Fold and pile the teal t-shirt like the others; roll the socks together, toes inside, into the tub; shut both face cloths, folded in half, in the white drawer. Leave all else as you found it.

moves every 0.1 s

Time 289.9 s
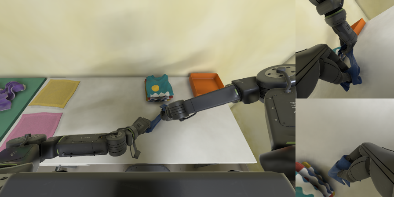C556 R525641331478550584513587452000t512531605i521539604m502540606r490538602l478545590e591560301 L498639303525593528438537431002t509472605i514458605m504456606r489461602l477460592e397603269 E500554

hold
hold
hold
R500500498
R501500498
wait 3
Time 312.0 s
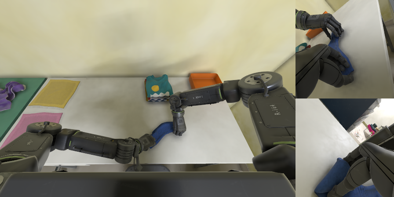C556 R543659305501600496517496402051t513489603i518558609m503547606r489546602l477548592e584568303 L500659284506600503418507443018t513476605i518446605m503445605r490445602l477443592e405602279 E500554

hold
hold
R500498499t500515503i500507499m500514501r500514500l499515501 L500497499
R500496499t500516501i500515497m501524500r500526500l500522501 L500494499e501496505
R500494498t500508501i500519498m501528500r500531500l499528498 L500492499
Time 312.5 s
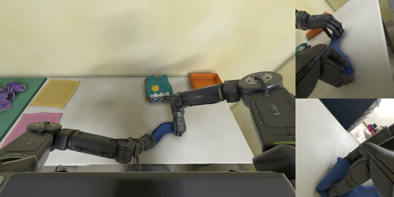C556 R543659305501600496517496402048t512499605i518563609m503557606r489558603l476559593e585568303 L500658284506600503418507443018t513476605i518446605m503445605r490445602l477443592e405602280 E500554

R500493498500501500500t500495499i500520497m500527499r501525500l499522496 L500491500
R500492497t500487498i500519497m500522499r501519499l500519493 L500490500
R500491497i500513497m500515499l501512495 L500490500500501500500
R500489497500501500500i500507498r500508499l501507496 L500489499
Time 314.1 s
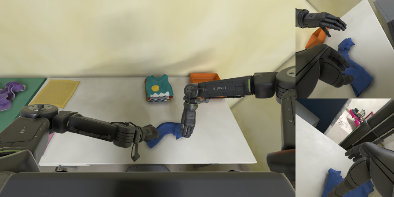C556 R551642304499600494482493402081t513489603i518589604m503590605r490590602l476588586e599555296 L503643290505600502408506460018t513476605i518446605m503445605r490445602l477443592e406590291 E500554

R522490503498523500500 L507492510500508501500
R522491503498523501500 L507493509499508501500
R523492503499523501500 L507494508499508501500
R523493503499524501500 L508495508500508501500
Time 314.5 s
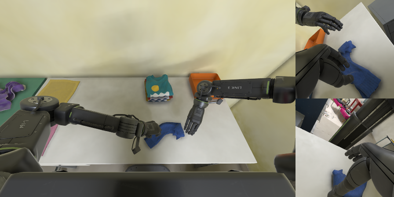C556 R557639305496600492460491409081t513489603i518589604m503590605r490590602l476588586e607554288 L505641293504600501405505468018t513476605i518446605m503445605r490445602l477443592e408584296 E500554

R523494504499524501500 L508495508500508501500e512483515
R522495503498523501500 L509496509500507500500
R521495503498522501500 L509496508500507500500
R520495502498522501500 L509497508500507501500
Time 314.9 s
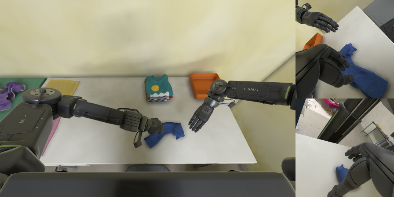C556 R564637307493599492437489423081t513489603i518589604m503590605r490590602l476588586e614554279 L508640296504600500403504476018t513476605i518446605m503445605r490445602l477443592e411580300 E500554

R520495502499522501500 L510496508500507501500
R521496502499522501500 L510497508500507501500
R521496502499522501500 L511497508500507501500
R521496502499522502500 L511497508500506501500
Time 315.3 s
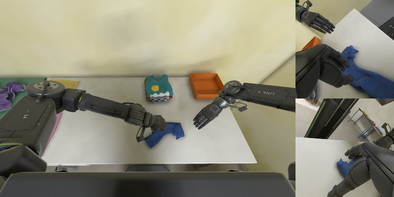C556 R572636308489599492418487444081t513489603i518589604m503590605r490590602l476588586e619555271 L512639299502600500401502485018t513476605i518446605m503445605r490445602l477443592e416576304 E500554

R520497502499521502500 L511497507500506501500
R520497502499521502500 L510497507500506501500
R519498502499521501500 L510498506500506501500
R519498502499521501500 L510499507500505501500
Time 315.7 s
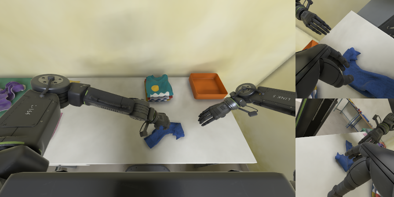C556 R578635309485599494407484466081t513489603i518589604m503590605r490590602l476588586e622555263 L515638302501600500400501492018t513476605i518446605m503445605r490445602l477443592e421572307 E500554

R518498501500519501500 L509499505500505501500
R513499500500514501500 L506499504
hold
hold
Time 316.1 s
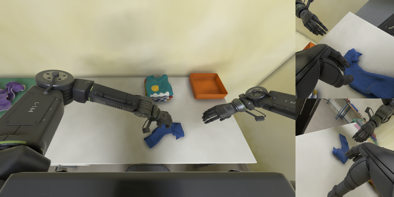C556 R583635309483598497403483483081t513489603i518589604m503590605r490590602l476588586e624556257 L518638303500600500400500497018t513476605i518446605m503445605r490445602l477443592e424570309 E500554

hold
hold
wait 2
R498498499
hold
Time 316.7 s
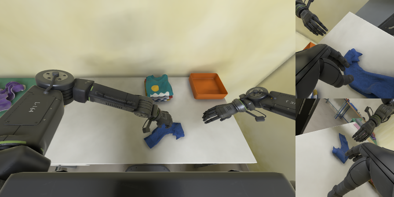C556 R583635309483598497403483483081t513489603i518589604m503590605r490590602l476588586e624556257 L518638303500600500400500497018t513476605i518446605m503445605r490445602l477443592e425570309 E500554

hold
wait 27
L500500499i500499500r500499500
L503500498t500503500i500497500m500497500r500497500l500497500
L508501498500499501500
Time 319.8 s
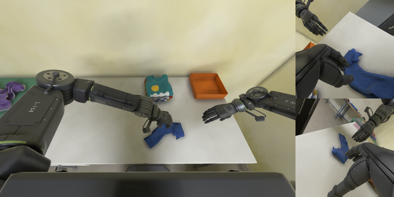C556 R583635309483599497403483483081t513489603i518589604m503590605r490590602l476588586e624556257 L518638303500600500400500497019t513476605i518445605m503445605r490444602l477443592e425570309 E500554

L513502497500498502500
L516503497500497503500i500499500
L519503497500496503500e524503504
L521504497500496503500
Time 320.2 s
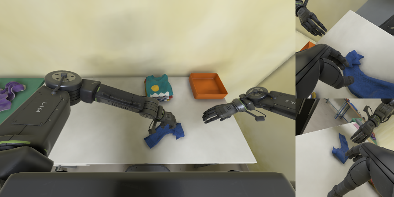C556 R583635309483599497403483483081t513489603i518589604m503590605r490590602l476588586e624556257 L523639303497600499400497494023t513478605i518443605m503443605r490442603l477440592e431571310 E500554

L523505498500496503500
L524506498500496503500
L525507499500496503500
L525509500500496504500
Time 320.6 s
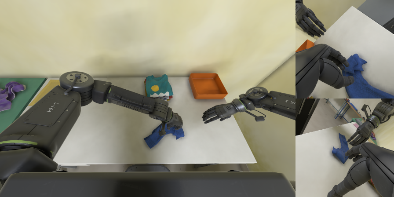C556 R583635309483599497403483483081t513489603i518589604m503590605r490590602l476588586e624556257 L530641302494600499401494490023t513478605i518443605m503443605r490442603l477440592e440573310 E500554

L524511501500497504500
L523512502500497504500
L522513503500498504500
L521513503500498504500e528511494
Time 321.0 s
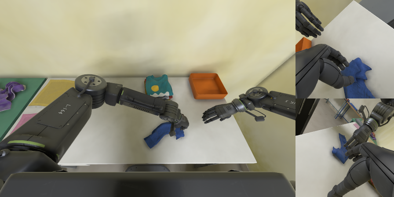C556 R583635309483599497403483483081t513489603i518589604m503590605r490590602l476588586e624556257 L539646303488599498402488486023t513478605i518443605m503443605r490442603l477440592e450576310 E500554

L519512503500498504500e524517491
L517511503500498503500e519521489
L514510502e516521489
L511509501500499502500e513518490
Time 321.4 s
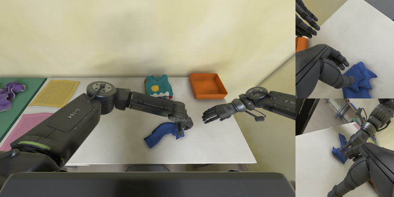C556 R583635310483599497403483483081t513489603i518589604m503590605r490590602l476588586e624556257 L545650305484599497403484484023t513478605i518443605m503443605r490442603l477440592e457582307 E500554

hold
L503502500
hold
hold
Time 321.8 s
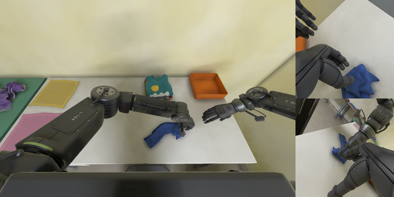C556 R583635310483599497403483483081t513489603i518589604m503590605r490590602l476588586e624556257 L547651305483598497403482484023t513478605i518443605m503443605r490442603l477440592e459584305 E500554

hold
hold
hold
L498499499
hold
hold
hold
L499500499
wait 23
L499503499
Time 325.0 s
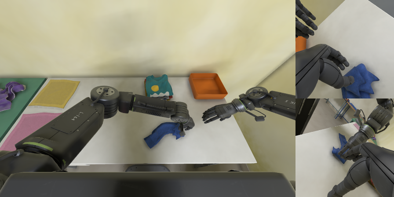C556 R583635310483599497403483483081t513489603i518589604m503590605r490590602l476588586e624556257 L547651305483598497403482484023t513478605i518443605m503443605r490442603l477440592e459584305 E500554

L499507499e501509495
L499510499e501514493
L499511499e500516492
L500511499e501515492
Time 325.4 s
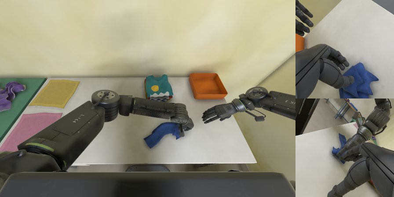C556 R583635310483599497403483483081t513489603i518589604m503590605r490590602l476588586e624556257 L547654305483598497403482484023t513478605i518443605m503443605r490442603l477440592e459588303 E500554

L500511498e501515491
L500511498e501514491
L500510498e501514491
L499508499
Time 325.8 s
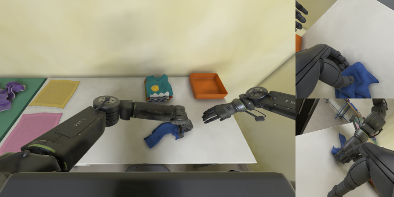C556 R583635310483599497403483483081t513489603i518589604m503590605r490590602l476588586e624556257 L547658305483598497403482484023t513478605i518443605m503443605r490442603l477440592e459593301 E500554

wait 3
Lt500501500
hold
Lt500497500i500502500m500502500r500504500l500503500
L498499499500500498500t500495500i500505500m500505500r500506500l500505500
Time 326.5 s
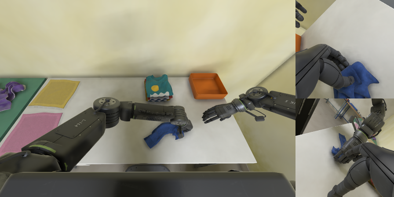C556 R583635310483599497403483483081t513489603i518589604m503590605r490590602l476588586e624556257 L547659305483598497403482484023t513478604i518443605m503443605r490443603l477441592e459594300 E500554

L497499498500500497500e493507496
L496500498500500496500t500495500i500505500m500505500r500506500l500505500e490511494
L495500498501500495500t500495500i500505500m500505500r500506500l500505500e489513493
L495500499501500495500t500495500i500505500m500505500r500506500l500505500e488511495
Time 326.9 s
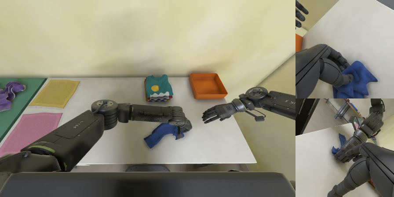C556 R583635310483599497403483483081t513489603i518589604m503590605r490590602l476588586e624556257 L546659305486599497402486484013t512474605i518449605m503449605r489450603l477447592e456597299 E500554

L496500498501500494500t500494500i500505500m500505500r500506499l500505500e488508496
L496500499501500494500t500494500i500506500m500505500r500506499l500505500
L496500499501500493500t500493500i500506500m500505500r500506500l500505500
L496500499502500493500t501492499i500507499m500506499r500505500l500505500
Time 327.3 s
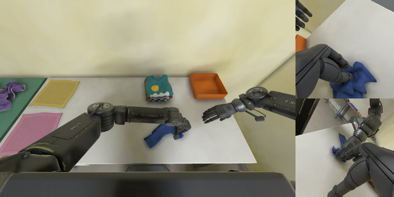C556 R583635310483599497403483483081t513489603i518589604m503590605r490590602l476588586e624556257 L545659305493600498402493484006t512471606i518453606m503453606r489457602l476453592e452599298 E500554

L496500499502499493500t501496499i500508498m500507499r500505500l501505500
L497501499501500494500i499509498m500507499l501505500
L497501499i499504499m500508499l501504500
Lt500488497i499505498m501503498
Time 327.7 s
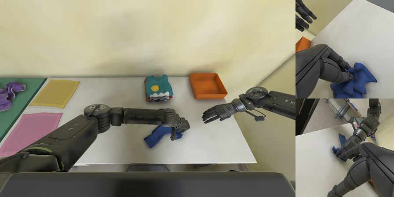C556 R583635310483599497403483483081t513489603i518589604m503590605r490590602l476588586e624556257 L545658305500600500401500483004t512473606i518456606m502457607r489462602l477459592e449600297 E500554

L498501499500500500500t501479494i499508497m501505497
Lt502473490i499512495m501506495
Lt503473490i498513495
hold
hold
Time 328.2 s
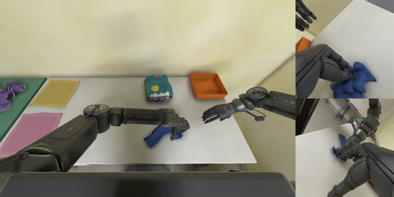C556 R583635310483599497403483483081t513489603i518589604m503590605r490590602l476588586e624556257 L545658305500600500401500483003t512470606i517454607m502455606r489462602l477460592e449600297 E500554

Lt503475490m502508496
hold
hold
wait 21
L499499499500500499500
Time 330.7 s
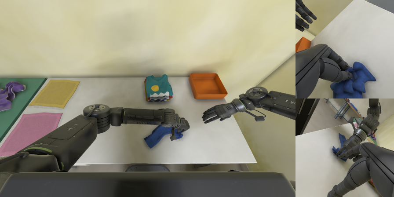C556 R583635310483599497403483483081t513489603i518589604m503590605r490590602l476588586e624556257 L545658305500600500401500484003t512470606i516454606m503455607r489462602l477460592e449600297 E500554

L498496499501500497500
L498494500501499496500
L497493500501499494500
L496492500501500493500
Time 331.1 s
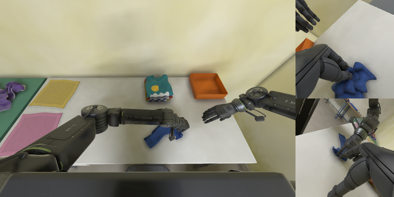C556 R583635310483598497403483483081t513489603i518589604m503590605r490590602l476588586e624556257 L545657305504600500402504483003t512470606i516454606m503455607r489462602l477460592e446601296 E500554

L496492499501500493500
L495492499501500492500
L495492499502500492500
L493492499502500490500
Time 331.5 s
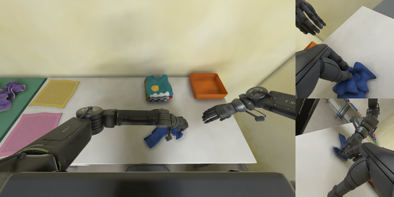C556 R583635310483598497403483483081t513489603i518589604m503590605r490590602l476588586e624556257 L544655305512599502402512483003t512470606i516454606m503455607r489462602l477460592e442602295 E500554

L492491499502500489500
L491492499502500488500
L490492499502500487500
L489494499502500486500
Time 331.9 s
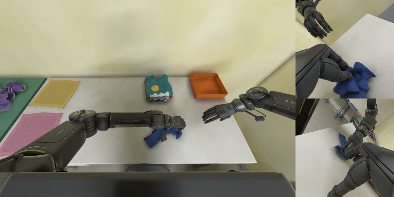C556 R583635310483598497403483483081t513489603i518589604m503590605r490590602l476588586e624556257 L541652305527596504405527484003t512469606i516454607m503455607r489462602l477460592e435604293 E500554

L488496499502500486500
L488498499503500485500
L488499499503500486500
L491500498502500490500
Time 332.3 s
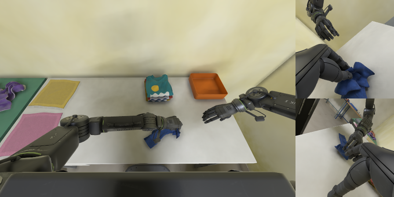C556 R583635310483598497403483483081t513489603i518589604m503590605r490590602l476588586e624556257 L538651305542591507411542485003t512469606i516454607m503454607r489462602l477460592e428607289 E500554

hold
hold
L499499499500500499500
hold
L499499499
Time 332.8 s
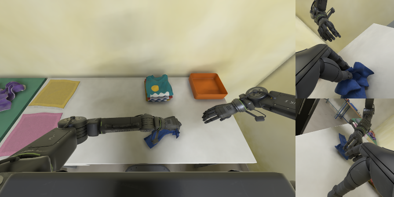C556 R583635310483599497403483483081t513489603i518589604m503590605r490590602l476588586e624556257 L538651305545589507412545485003t512469606i516454607m503454607r489462602l477460592e426607287 E500554

hold
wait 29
L496499499501500497500
L492498499501500493500
L488497499502501490500
